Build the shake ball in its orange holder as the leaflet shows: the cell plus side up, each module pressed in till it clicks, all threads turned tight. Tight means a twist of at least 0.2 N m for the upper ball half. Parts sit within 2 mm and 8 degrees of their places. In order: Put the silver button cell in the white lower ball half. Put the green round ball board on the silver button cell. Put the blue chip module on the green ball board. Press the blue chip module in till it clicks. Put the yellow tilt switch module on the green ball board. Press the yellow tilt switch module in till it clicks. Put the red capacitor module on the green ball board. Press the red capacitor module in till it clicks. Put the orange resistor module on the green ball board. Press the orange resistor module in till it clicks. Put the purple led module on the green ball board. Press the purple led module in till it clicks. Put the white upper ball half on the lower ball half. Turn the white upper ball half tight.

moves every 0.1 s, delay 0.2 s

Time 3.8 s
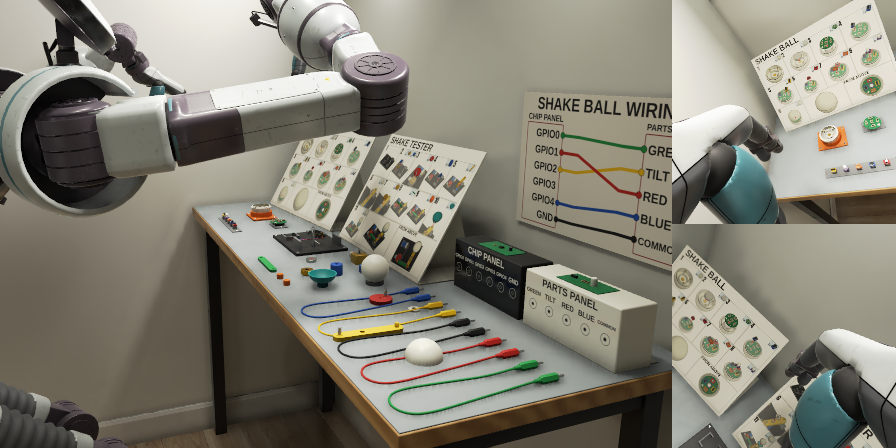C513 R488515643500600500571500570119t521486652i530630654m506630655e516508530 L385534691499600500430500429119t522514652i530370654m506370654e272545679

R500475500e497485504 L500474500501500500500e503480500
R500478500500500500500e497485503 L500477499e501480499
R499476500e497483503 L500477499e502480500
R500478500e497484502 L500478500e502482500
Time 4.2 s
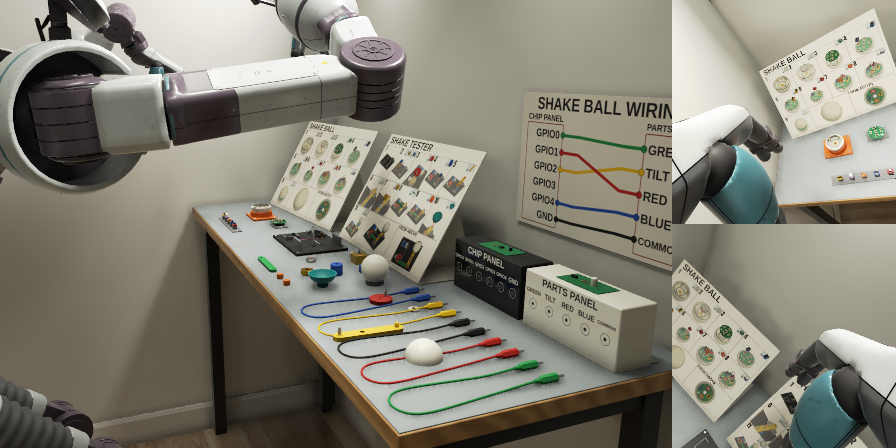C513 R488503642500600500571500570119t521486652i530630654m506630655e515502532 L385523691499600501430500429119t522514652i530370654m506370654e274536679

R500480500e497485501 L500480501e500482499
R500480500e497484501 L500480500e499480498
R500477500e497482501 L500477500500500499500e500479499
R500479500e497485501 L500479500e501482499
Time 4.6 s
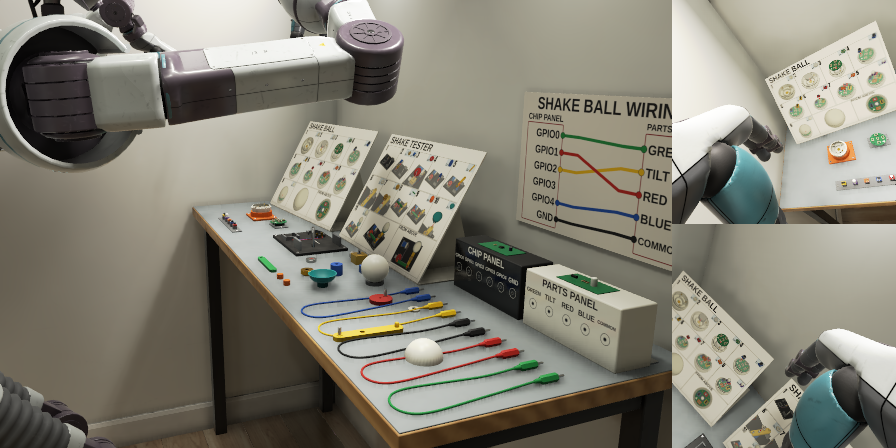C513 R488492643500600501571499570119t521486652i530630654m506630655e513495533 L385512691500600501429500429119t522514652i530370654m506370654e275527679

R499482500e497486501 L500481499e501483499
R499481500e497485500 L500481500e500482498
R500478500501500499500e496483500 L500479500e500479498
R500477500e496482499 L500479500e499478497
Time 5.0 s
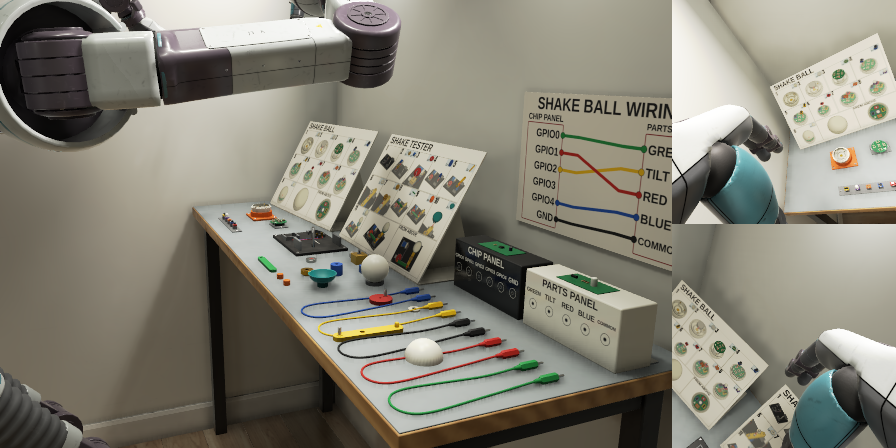C513 R488484642500600501571499570119t521486652i530630654m506630655e512488533 L385503691500600501429501429119t522514652i530370654m506370654e275519678

R499477499e495480500 L500477499e499477497
R499477499e495479499 L500477499e499476497
R500478500e494480499 L500478500e498477497
R500480500e494482499 L499480500501500500500e498479496
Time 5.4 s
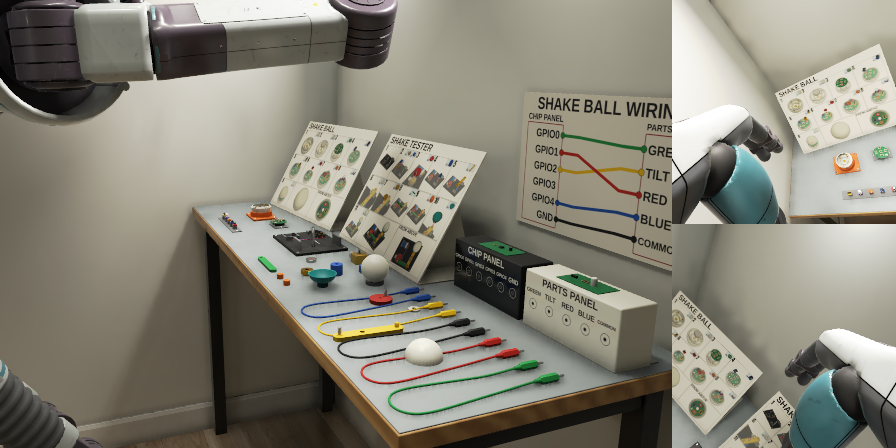C513 R487474642501600501571498570119t521486652i530630654m506630655e510479533 L385494691500600501430501429119t522514652i530370654m506370654e275509677

R500478500e493481498 L500478500e498479496
R500479500e492481497 L500479499e498478495
R500478500e491480497 L500478500e498476494
R500480500e490481497 L500480500e498477494
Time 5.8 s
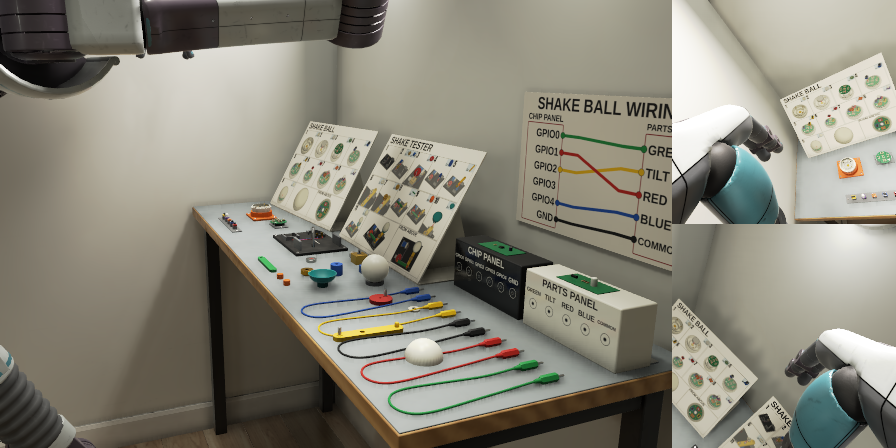C513 R487465642501600501571498570119t521486652i530630654m506630655e507471532 L384485691500600502429501429119t522514652i530370654m506370654e274499675

R499482500e489484497 L500482500e498480493
R500487501e488486496 L500486500e497481492
R502492501500500500500e488488495 L501490501499500500500e497483491
R502498501499500501500e490497498 L501496501499500501500e500491494
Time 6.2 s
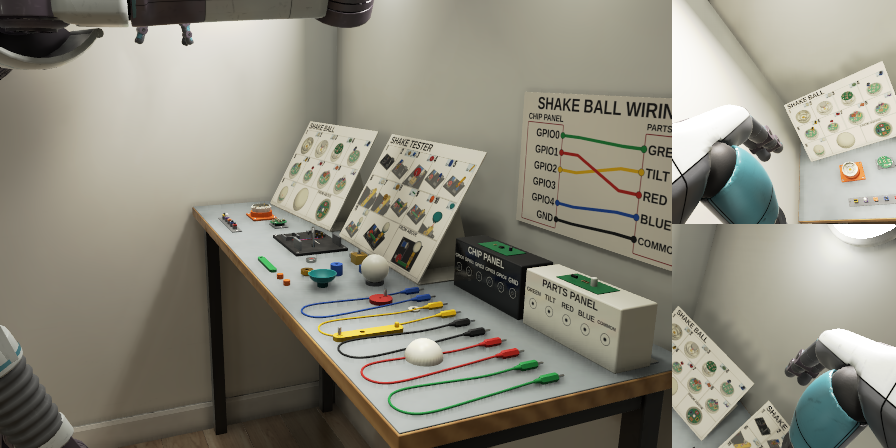C513 R487456642501600501571499570119t521486652i530630654m506630655e502463531 L384476691500600501430501429119t522514652i530370654m506370654e273490672

R502503502e494506503 L501501501
R502506502e499508505 L502504501
L501500501500500500500
hold
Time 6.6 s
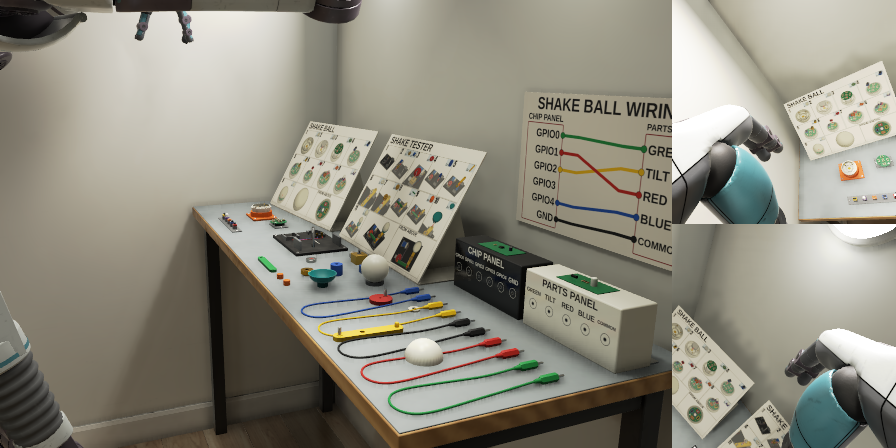C513 R488459643499600500571501570119t521486652i530630654m506630655e499465531 L385478692499600500430499429119t522514652i530370654m506370654e273488671

L499495499
R498497498500500500500
R499501497e501497495 L501501496
R501506494e505493486 L505506493
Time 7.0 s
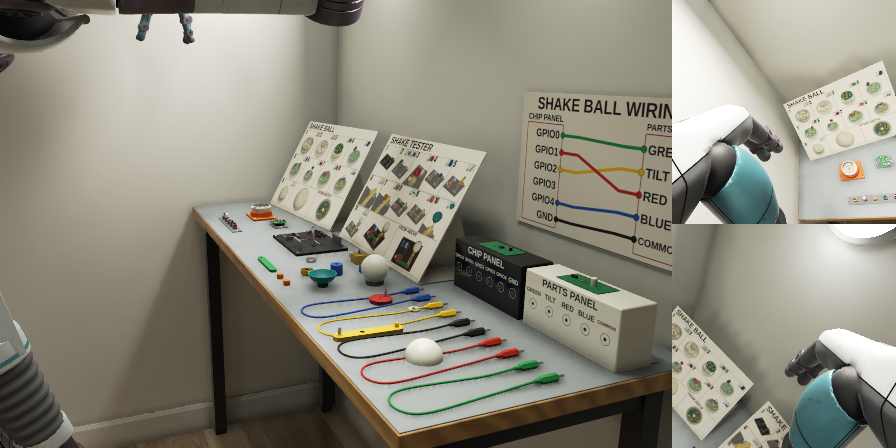C513 R488458643500600500571500570119t521486652i530630654m506630655e499464531 L385477691499600500430499429119t522514652i530370654m506370654e274488671

R502512488e508497479 L509512488
R502518481e509507478 L512517482
R502522476e509515474 L515520475
R503527472 L518525471
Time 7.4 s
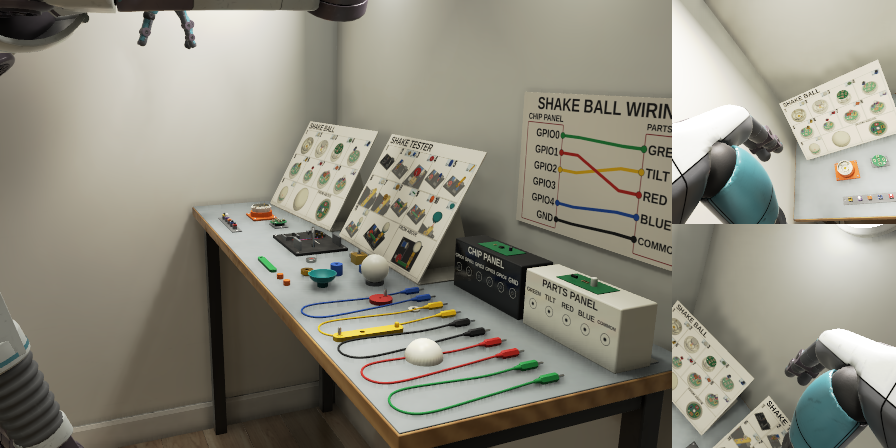C513 R488463638500600500571500570119t521486652i530630654m506630655e502464523 L388482687499600500430499429119t522514652i530370654m506370654e275491671

R503531469 L520529468
R503533467 L521531466
R503534467 L521532466
R503534467 L521531466
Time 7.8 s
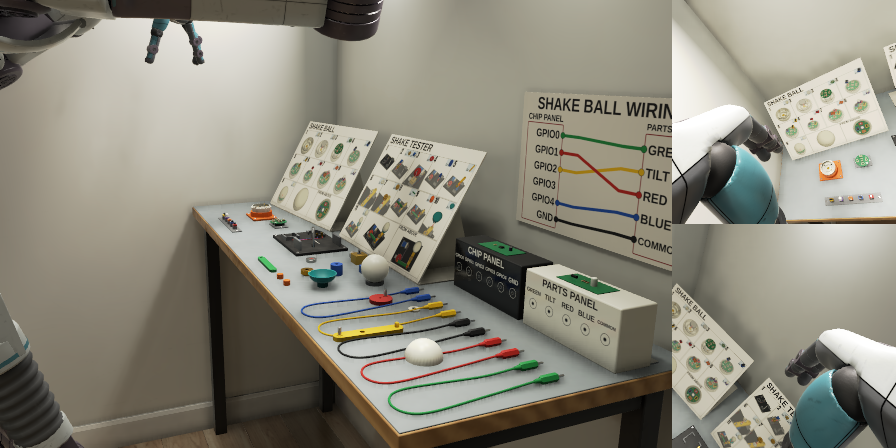C513 R490479623500600501571499570119t521486652i530630654m506630655e506474508 L398497671499600500430500429119t522514652i530370654m506370654e281498671

R503534467 L521532466
R503534467e501514458 L521532466
R502534467 L521531466
R502533467 L522531466
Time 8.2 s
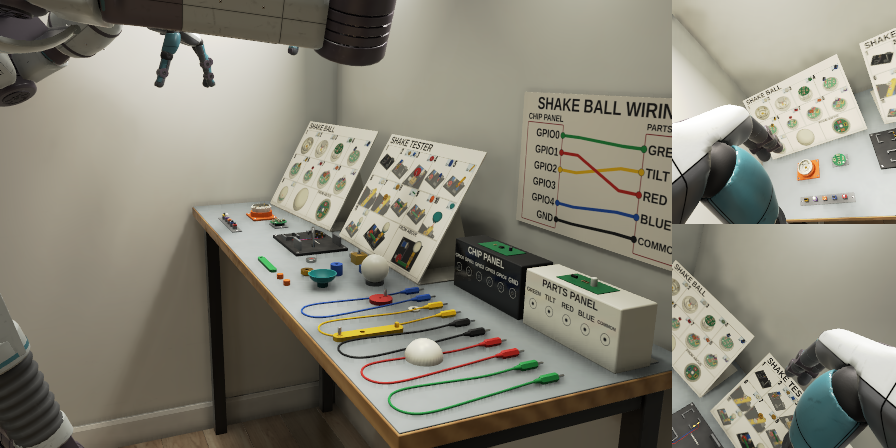C513 R491492610500600500571499570119t521486652i530630654m506630655e507482490 L406509658499600500430499429119t522514652i530370654m506370654e290507670

R503534467e495519459 L522532466
R503534467e493518459 L521532466
R503535467e492512457 L521532466
R503534467e491506455 L521532466
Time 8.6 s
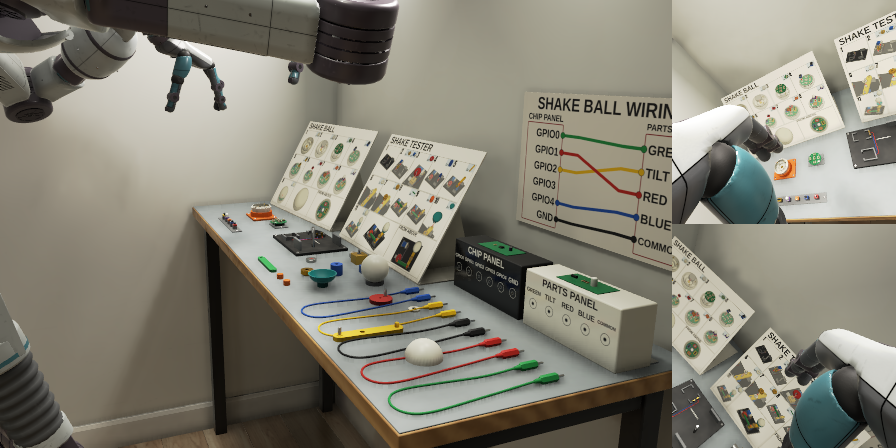C513 R492507596500600500571500570119t521486652i530630654m506630655e505490471 L416524644499600500430499429119t522514652i530370654m506370654e303518667

R503534467e489503455 L521532466500500499500
R502534467e488500455 L521532466
R502534467e487497456 L521532466
R503535468e486495457 L522532467
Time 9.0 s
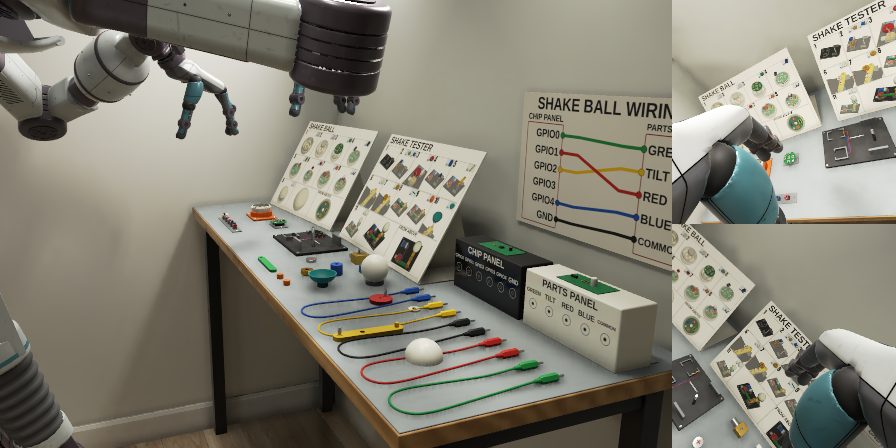C513 R493522581500600500571500571119t521486652i530630654m506630655e500491451 L425538629499600500430500429119t522514652i530370654m506370654e315529661

R503534468 L521531467
R503533469 L520531468
R502529472 L518528471e520516483
R502524476 L515523475e517512486
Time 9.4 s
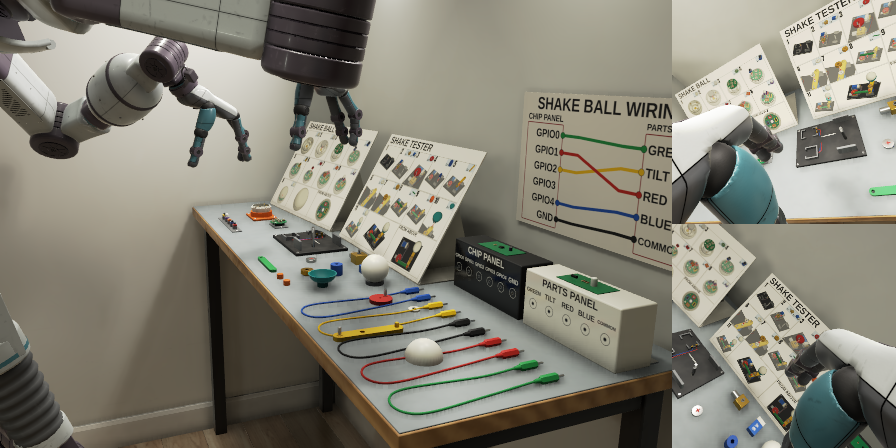C513 R494539565500600500571500571119t521486652i530630654m506630655e494489433 L435554613499600500430500429119t522514652i530370654m506370654e326539653

R502518482 L512517481
R501515487 L508514487
R501508492 L505507493
R500503497 L502503497
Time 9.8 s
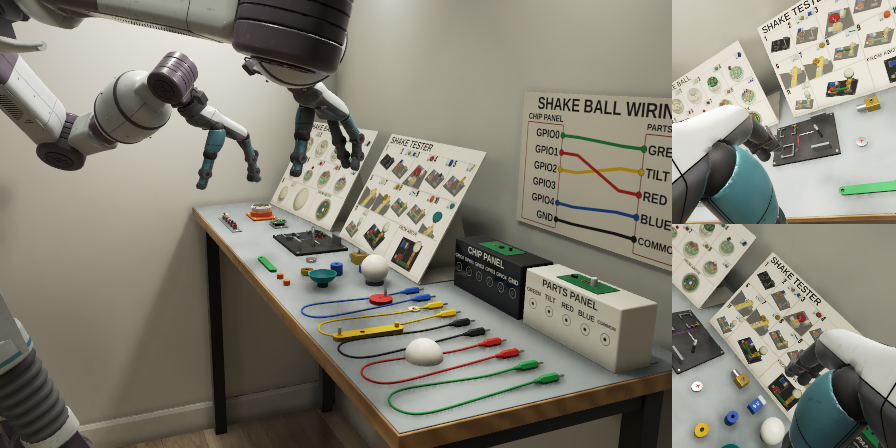C513 R495547558500600500571500571119t521486652i530630654m506630655e489485424 L440561605499600501430500429119t522514652i530370654m506370654e332544648

hold
hold
hold
B502501504
B506505515
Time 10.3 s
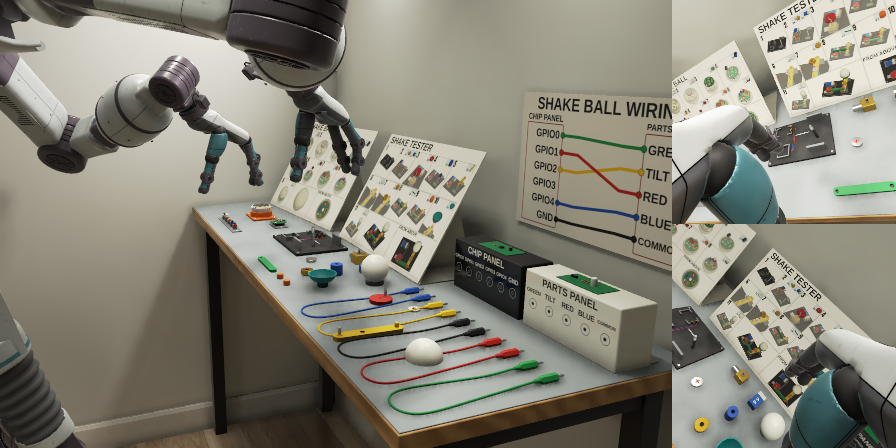C513 R495547558500600500571500571119t521486652i530630654m506630655e489484423 L440561605499600501430500429119t522514652i530370654m506370654e333545647

B513510530
B519515544
B524519555
B527522564
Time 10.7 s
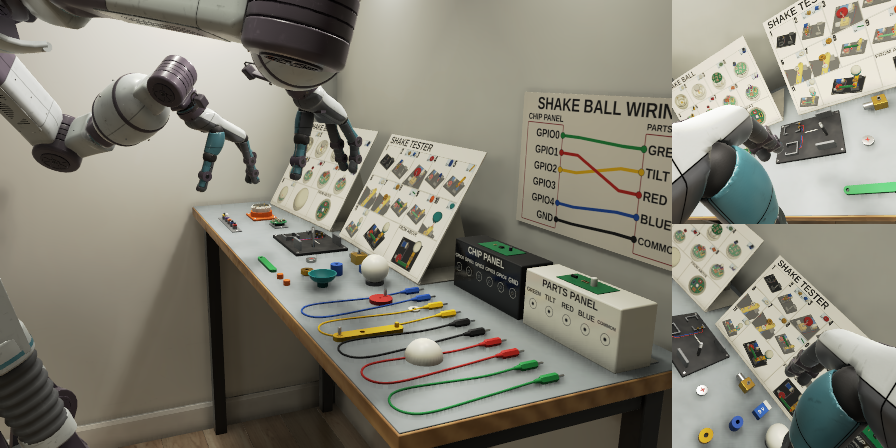C513 R493547570500600501566499575119t521486652i530630654m506630655e497484441 L436561614499600501434500425119t522514652i530370654m506370654e323545652

B529524569
B529525571
B529525570
B527523566
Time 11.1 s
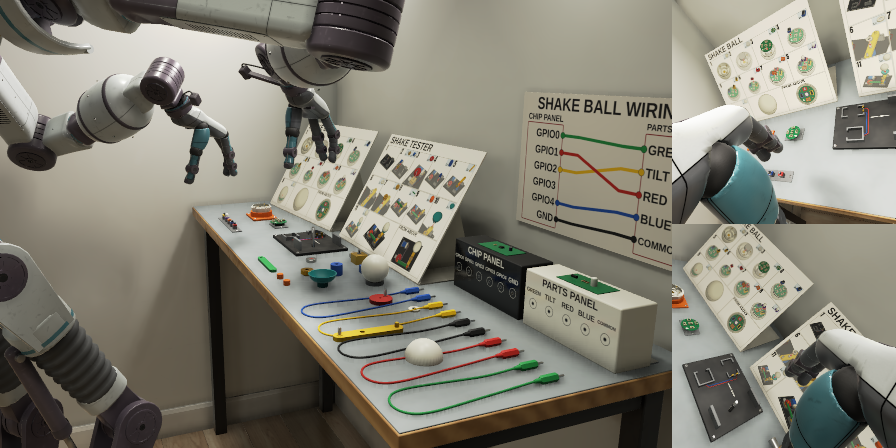C513 R479547620500600500548500588119t521486652i530630654m506630655e511484490 L413561650499600500453500412119t522514652i530370654m506370654e297545660

B524520559
B520517548
B515512535
B509507521
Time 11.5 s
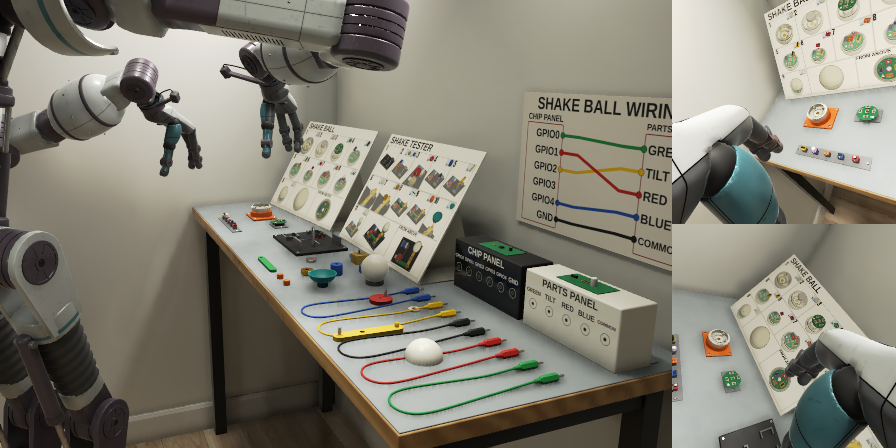C513 R460547654500600500533500595119t521486652i530630654m506630655e514484534 L391561673499600500468500405119t522514652i530370654m506370654e273545663

hold
hold
L500504502497497499500 B500500500
R500500499500500500500 L498510509494494498500
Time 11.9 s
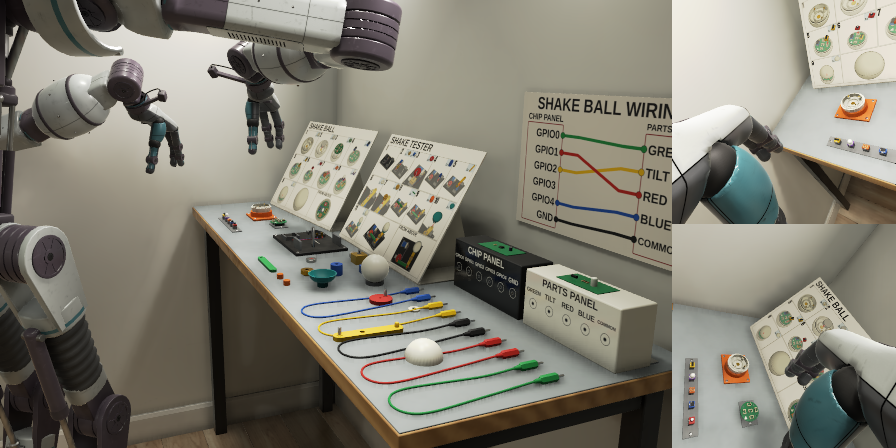C513 R454547663500600500528500596119t521486652i530630654m506630655e514484543 L383561678499600500473500404119t522514652i530370654m506370654e268545663

L496518515490492497500
L495521518487489495500
L495525518484486493500
L496528516482484491500
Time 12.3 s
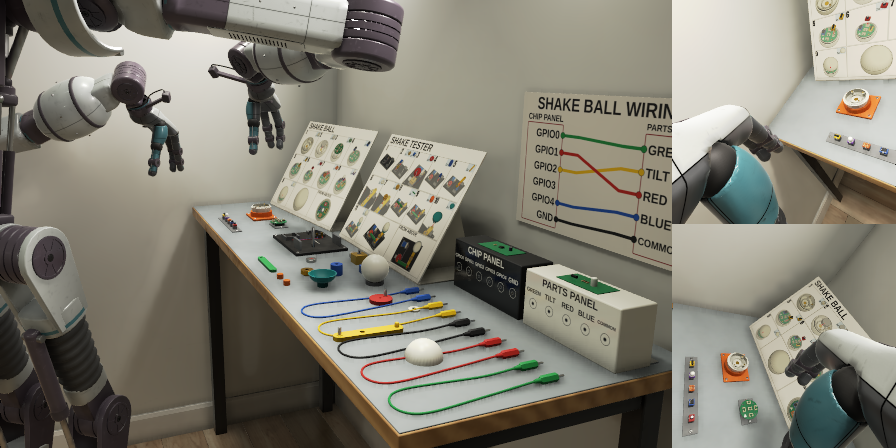C513 R453547664500600500528500596119t521486652i530630654m506630655e514484543 L382567682504599488483489402119t522514652i530370654m506370654e267548658

L497529515480482489500e493517478
L497529515479481487500e493517476
R500500501 L498528513478480485500e494519473
L499527510478481484500
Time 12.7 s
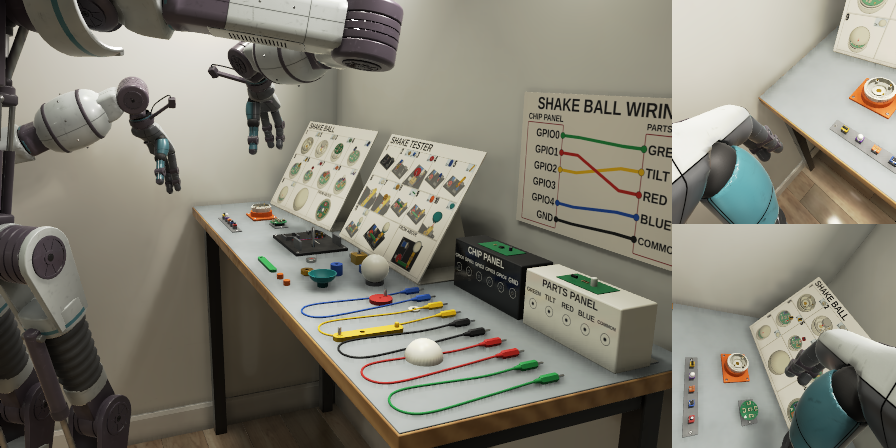C513 R454547663500600500528500596119t521486652i530630654m506630655e514484543 L381578688524590464504462408119t522514652i530370654m506370654e264556649

L500524509479481484500
L500521509480480484500
L501520508481480483500
L501519508481481483500
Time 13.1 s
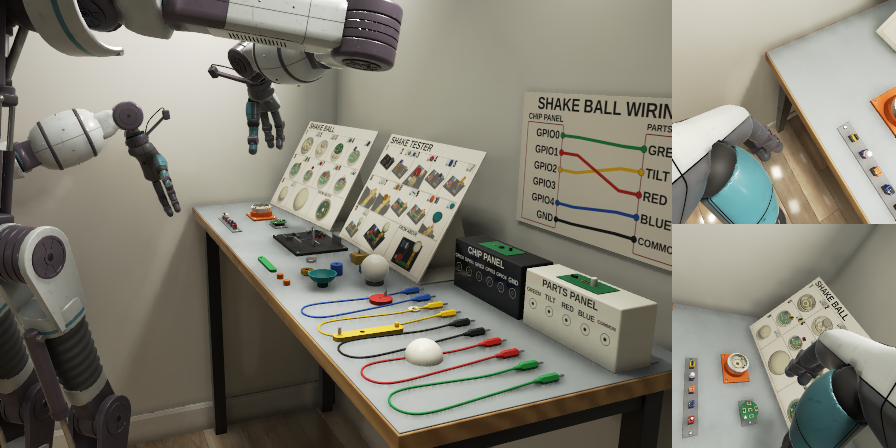C513 R454547664500600500528500596119t521486652i530630654m506630655e514484543 L383588692556565448515431429119t522514652i530370654m506370654e263564636

L501517507482482484500
L501515507484483485500
L501513506486485487500
L501511505489487489500
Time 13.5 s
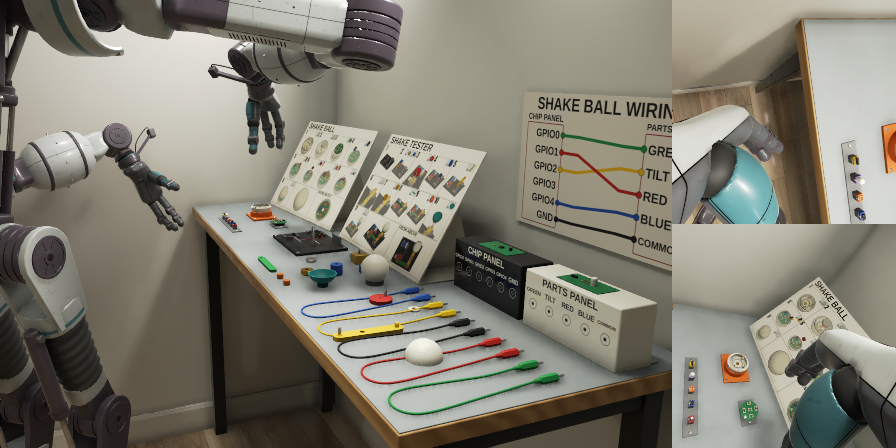C513 R454547664500600500528500596119t521486652i530630654m506630655e514484543 L384595696582533454511411456119t522514652i530370654m506370654e266572623

L501508504492490492500
L501505502494494494500
L501503502497497497500
hold
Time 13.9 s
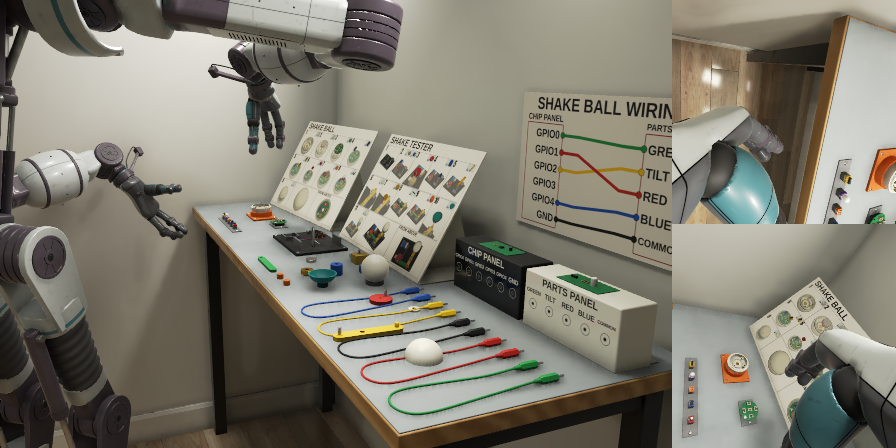C513 R454547664500600500528500596119t521486652i530630654m506630655e514484543 L385598698593513465503404472119t522514652i530370654m506370654e268575615

L500499500500499500500
hold
hold
hold
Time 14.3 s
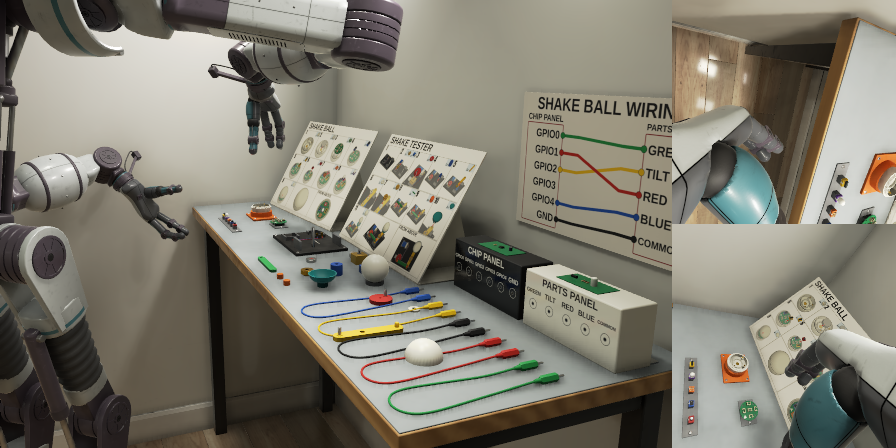C513 R454547664500600500528500596119t521486652i530630654m506630655e514484544 L385598699594511467502403474119t522514652i530370654m506370654e269576615

Ri499500500m500492500
Ri496500500m500468494
Ri493500499m501439471
Ri493500499m502438446
Rm502463453
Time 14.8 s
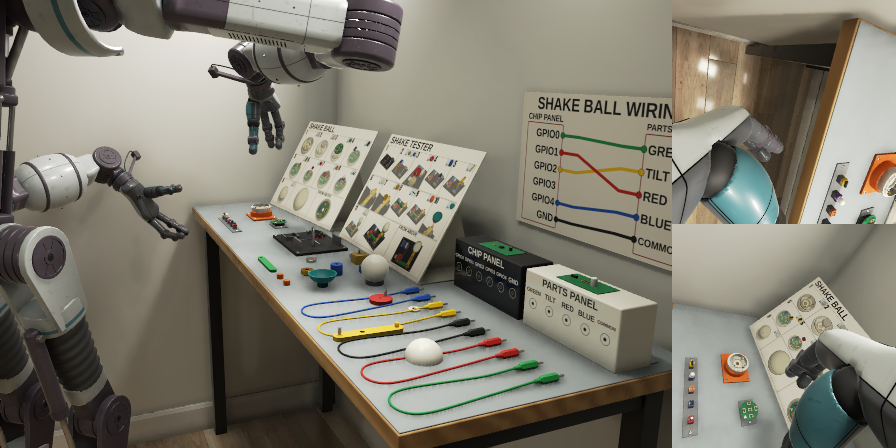C513 R454547664500600500528500596111t521486652i527629653m506606651e514484544 L385598699594511467502403474119t522514652i530370654m506370654e269576615

hold
Rm501497491
Rm501499493
hold
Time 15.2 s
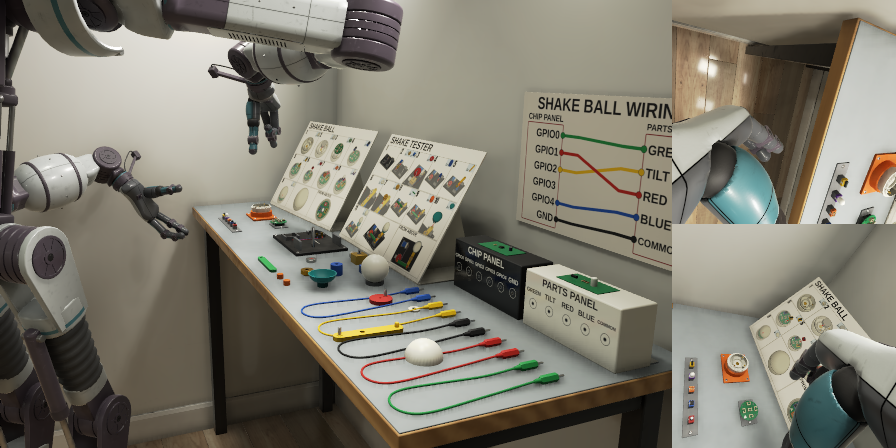C513 R454547664500600500528500596085t521486652i521629653m508555598e514484543 L385598699594511467502403474119t522514652i530370654m506370654e269576615

R500500499t500502501i500491502
R503500493500502500500t500505501i500488502
R506500487500505500500t500508501i500486501
R510500479500507500500t500510501i500489500
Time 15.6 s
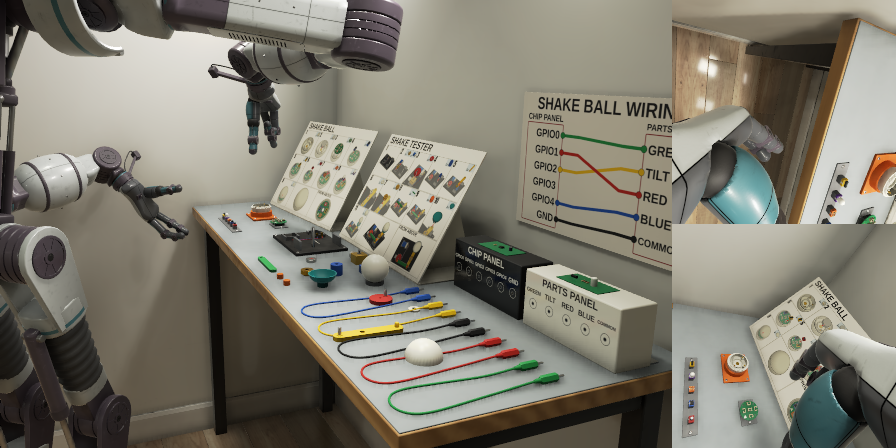C513 R454547663500600500528500596082t521487652i521624654m509555593e514484542 L385598699594511467502403474119t522514652i530370654m506370654e269576615

R513500473500508500500t500512501i500490500
R515500466500510500500i500490498
R518502461500512500500i500490492
R520505458500514500500t500501498i502490487
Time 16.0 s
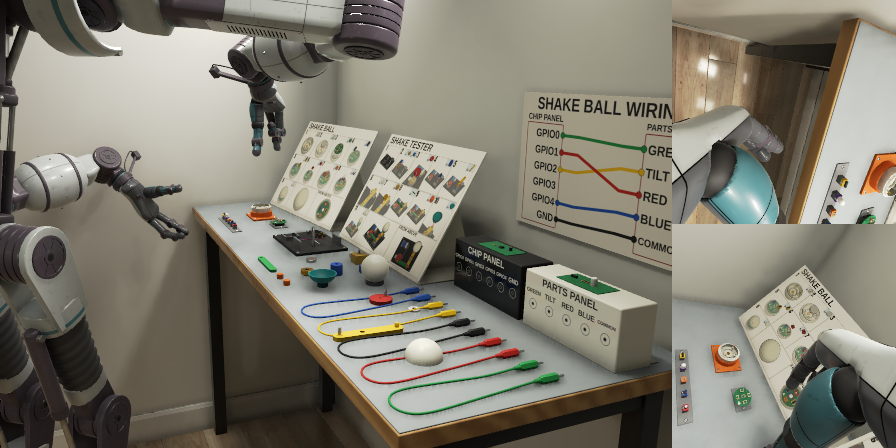C513 R459547653500600500538500592060t522501656i522608654m509555593e514475531 L385598699594511467502403474119t522514652i530370654m506370654e269576615

R520508457499514500500t500505499i503491484
R515508468499510500500t500508500i502496492
R508504486t500508498i501496494
R502502498499501500500t500510492i500497498
